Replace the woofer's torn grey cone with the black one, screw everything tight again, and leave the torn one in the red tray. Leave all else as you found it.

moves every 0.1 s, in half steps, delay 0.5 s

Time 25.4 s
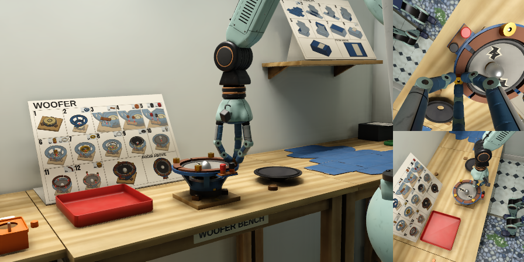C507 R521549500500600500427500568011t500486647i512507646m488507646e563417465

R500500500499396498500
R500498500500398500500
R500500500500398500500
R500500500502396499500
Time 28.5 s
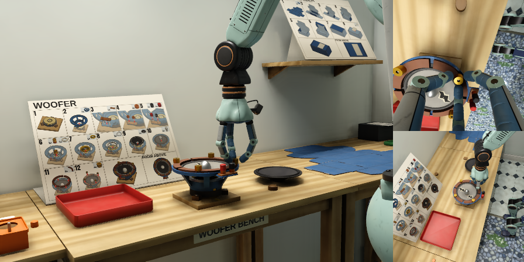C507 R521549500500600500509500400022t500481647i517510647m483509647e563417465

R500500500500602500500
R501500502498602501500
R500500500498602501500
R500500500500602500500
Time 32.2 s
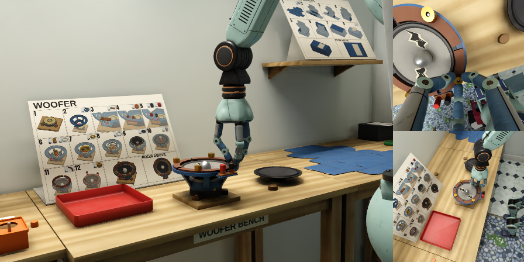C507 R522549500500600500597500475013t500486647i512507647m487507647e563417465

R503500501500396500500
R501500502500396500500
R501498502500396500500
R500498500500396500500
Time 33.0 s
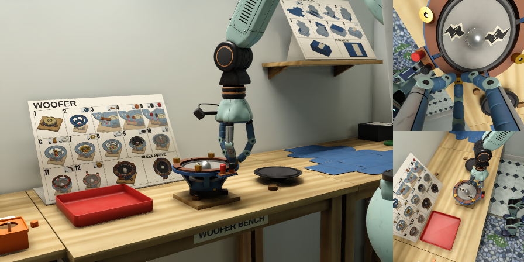C507 R521549500500600500525500597011t500487647i512507646m488507646e563417465

R500500500499396498500
R500500500500396500500
R500498500500396500500
R500500500500398500500
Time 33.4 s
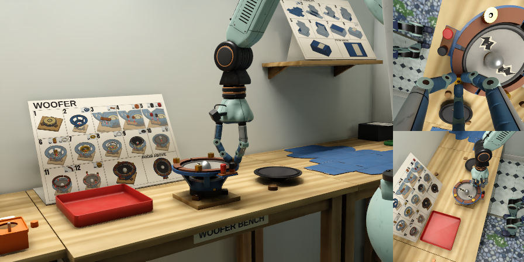C507 R521549500500600500450499586011t500487647i512507646m488507646e563417465

R498500501500396500500
R500500500502394499500
R500500500502398499500
R499500498500398500500
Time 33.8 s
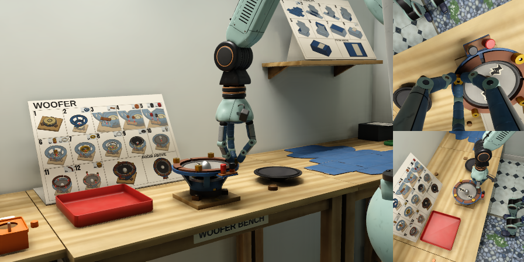C507 R522549500500600500403500525011t500487647i511506646m487507646e563417465

R500500500500396500500
R500500500500396500500
R500500500500396500500
R500500500502398499500
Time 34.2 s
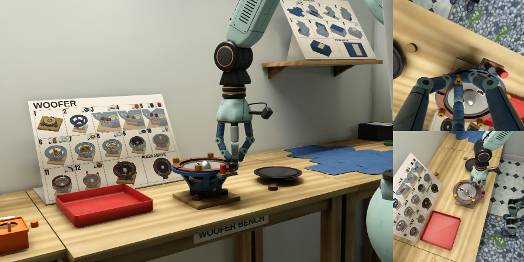C507 R522549500500600500414500449011t500487647i511506646m487507646e563417465

R500500500502398499500
R500498500500396500500
R500500500500404500500m510492494
R500500500500440500500
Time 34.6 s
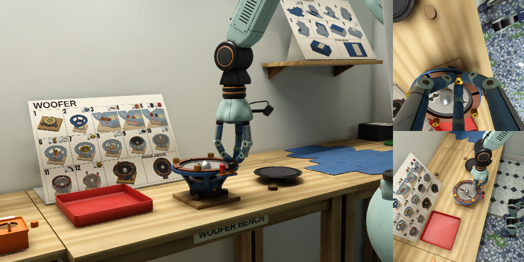C507 R522549500500600500475500403011t500487647i511506646m487507646e563417465

hold
hold
R500500500500500500500
hold
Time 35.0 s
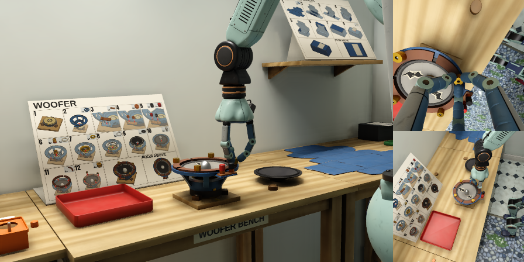C507 R521549500500600500550500413011t500487647i511506646m487507646e563417465

Rt500507497i494495496m508495496
Rt500502499i498498499m503498499
Rt500499500i501501500m499500500
Rt500497500i503502500m497501500
Rt500495500i504502500m496502500
hold
Ri503501500m499501500
Ri502501500m500501500
R500500500500508500500
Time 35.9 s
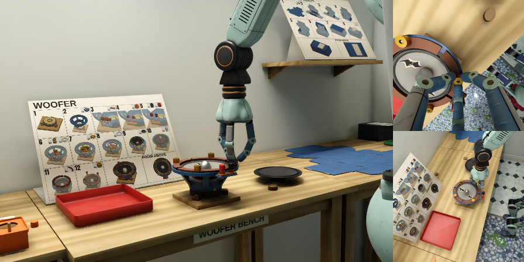C507 R521549500500600500564500424014t500485647i512507647m486507647e563417465

R500500500500546500500
R500500500500584500500
R500500500500604500500
R500500500500606500500
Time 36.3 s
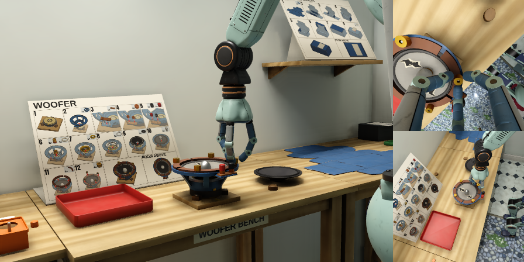C507 R521549500500600500564500424022t500481647i516509646m483509647e563417465

R500500500500606500500
R499500498500608500500
R499500498500606500500
R500500500500604500500
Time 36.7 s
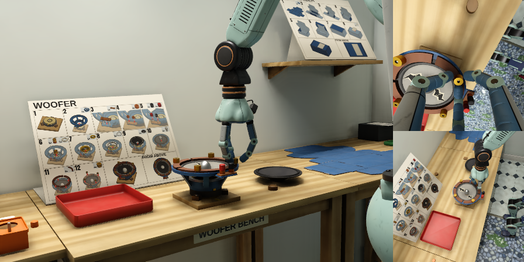C507 R521549500500600500526500403022t500481647i517509646m483509647e563417465

R500500500498606501500
R500500500498608501500
R501500502500606500500
R500500500500606500500
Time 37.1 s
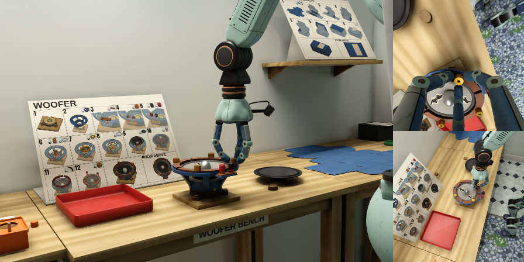C507 R521549500500600500447500415022t500481647i517509646m483509647e563417465

R500500500500606500500
R500500500500606500500
R500500500500606500500
R500500500500608500500
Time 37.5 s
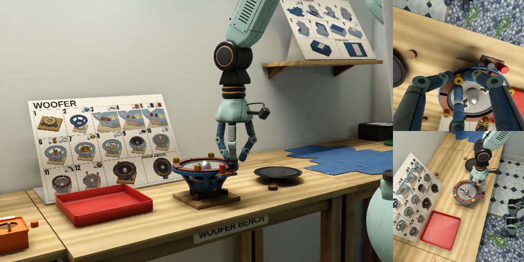C507 R521549500500600500402500480022t500481647i517509646m483509647e563417465

R500500500501608502500
R500500500501608502500
R500500500500608500500
R500500500500608500500
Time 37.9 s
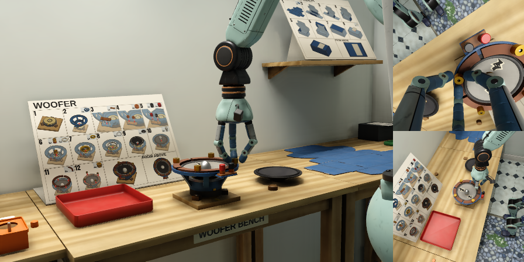C507 R521549500500600500418500557022t500481647i517509646m483509647e563417465

R500500500501606502500
R500500500501606502500
R500500500498606501500
R500500500498606501500
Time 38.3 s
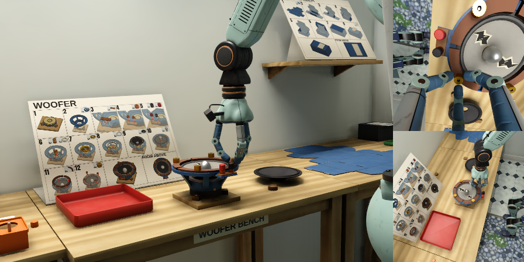C507 R521549500500600500485500599022t500481647i517509646m483509647e563417465

R500500500500606500500
R500500500500606500500
R500500500500606500500
R500500500500598500500
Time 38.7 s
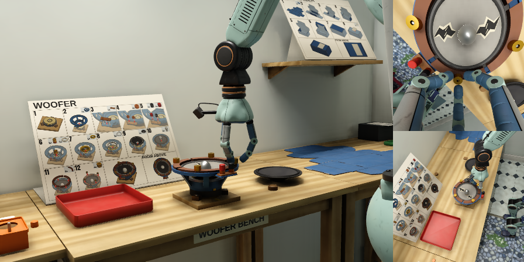C507 R521549500500600500562500579022t500481647i517509646m483509647e563417465

R500500500500562500500
hold
hold
hold
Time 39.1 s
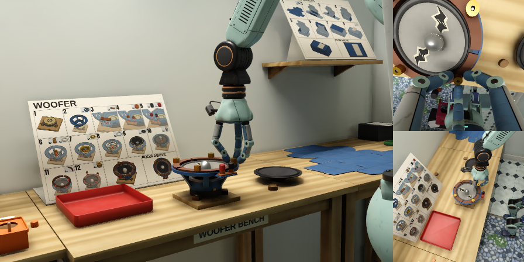C507 R521549500500600500600500509022t500481647i517509646m483509647e563417465

Rt500506500i496498500m505497500
hold
Rt500506500i496498500m505497500
Rt500501499i495498500
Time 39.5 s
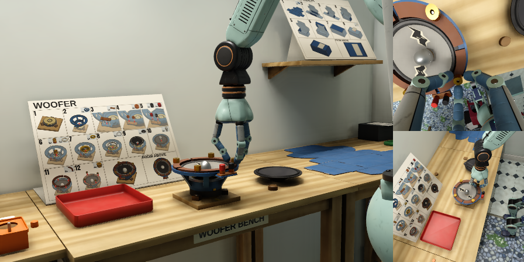C507 R521549500500600500596500472022t500481647i517509646m483509647e563417465

R500500500500476500500i496498500m501500499
R500500500500434500500t500503499i499500500m503499499
R500500500502404499500t500507498i496497498m507496497
R500500500502394499500t500510497i493495495m511494495
R502500499500392500500t500511495i490493493m514492493
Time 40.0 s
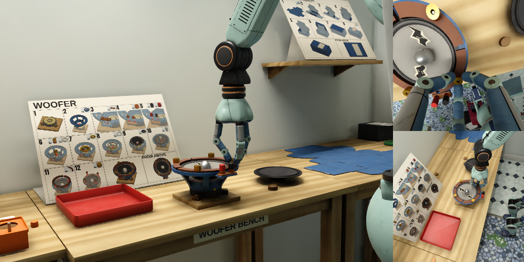C507 R521549500500600500596500472014t500485648i513507647m486508648e563417465

R502500499500394500500
R500498500500394500500i490494494m512492493
R500498500499392498500
R500500500499394498500
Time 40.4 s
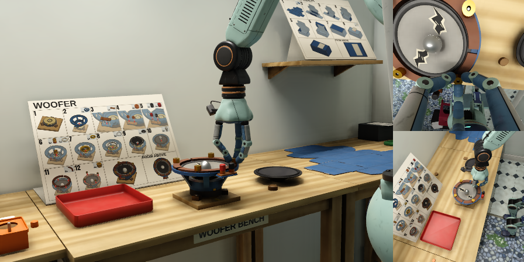C507 R521549500500600500597500525012t500486647i512507647m487507647e563417465

R500500500500394500500
R502498499500394500500
R500498500500392500500
R500500500500392500500
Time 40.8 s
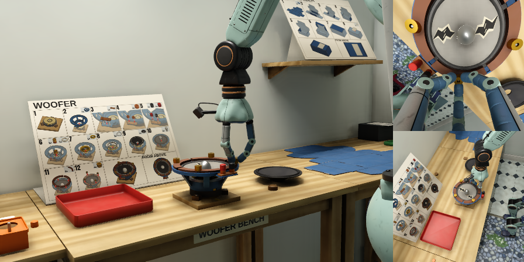C507 R521549500500600500548500588011t500487647i512506646m488507647e563417465

R501500502500394500500
R500498500500392500500
R500498500500392500500
R500500500500396500500
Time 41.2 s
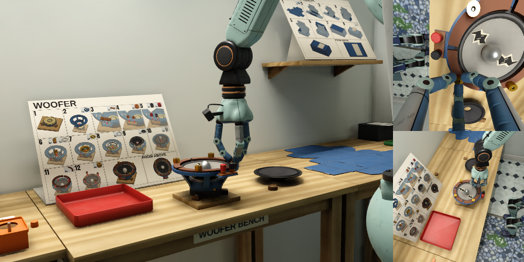C507 R521549500500600500470500595011t500487647i512507646m488507647e563417465

R500500500502394499500
R498498501502394499500
R498498501500392500500
R500500500499394498500
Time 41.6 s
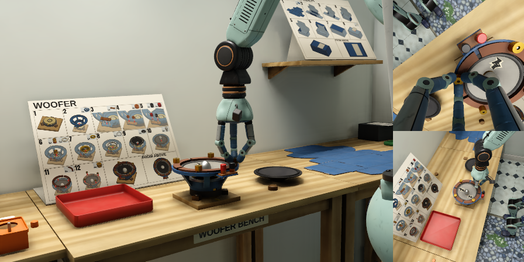C507 R521549500500600500410500543011t500487647i512507646m488507647e563417465

R500500500500394500500
R499500498500394500500
R500500500502394499500
R500500500502394499500
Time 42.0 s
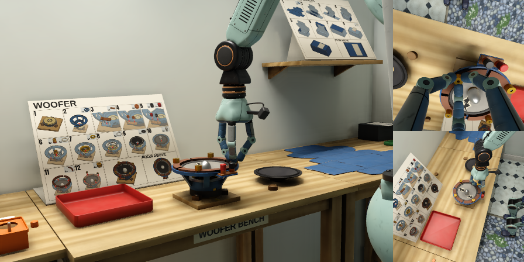C507 R521549500500600500407500464011t500487647i512507646m488507647e563417465

R500500500500392500500
R500500500500392500500
R500500500500394500500
R500500500500418500500
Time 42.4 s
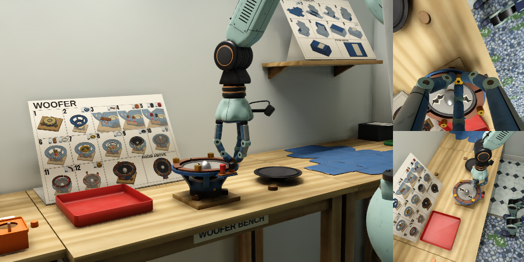C507 R521549500500600500462500408011t500487647i512506646m488507647e563417465

R500500500500460500500i490495495m512491493
hold
Rt500508496i491497496m510491494
Rt500507497i493497497m508492495
